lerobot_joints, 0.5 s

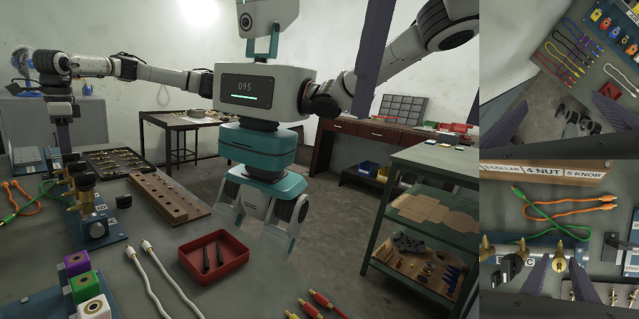R joints 101 43 -100 74 -82 89 -133, 556 -305 933, 0 0 -100, -29 -96 0, 40. L joints 145 49 -131 61 117 -110 40, 464 464 1175, 0 0 -100, 59 -81 0, 128. Torso joints 328. Base. Camera 811 461 1195, -78 -54 -32, -59 81 8
{"right_j1.pos": 100.8, "right_j2.pos": 43.3, "right_j3.pos": -100.5, "right_j4.pos": 74.2, "right_j5.pos": -81.7, "right_j6.pos": 89.1, "right_j7.pos": -132.8, "right_grip.pos": 31, "left_j1.pos": 145.2, "left_j2.pos": 48.8, "left_j3.pos": -131.1, "left_j4.pos": 60.6, "left_j5.pos": 116.9, "left_j6.pos": -110.0, "left_j7.pos": 40.0, "left_grip.pos": 100, "t1.pos": 327.9, "forward.pos": 0.0, "left.pos": 0.0, "turn_left.pos": 0.0}

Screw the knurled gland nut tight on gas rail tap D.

{"right_j1.pos": 101.2, "right_j2.pos": 43.2, "right_j3.pos": -101.1, "right_j4.pos": 74.1, "right_j5.pos": -81.1, "right_j6.pos": 88.9, "right_j7.pos": -154.9, "right_grip.pos": 0, "left_j1.pos": 145.2, "left_j2.pos": 48.6, "left_j3.pos": -131.0, "left_j4.pos": 60.4, "left_j5.pos": 116.9, "left_j6.pos": -110.2, "left_j7.pos": 39.9, "left_grip.pos": 100, "t1.pos": 326.6, "forward.pos": -0.1, "left.pos": 0.0, "turn_left.pos": 0.0}
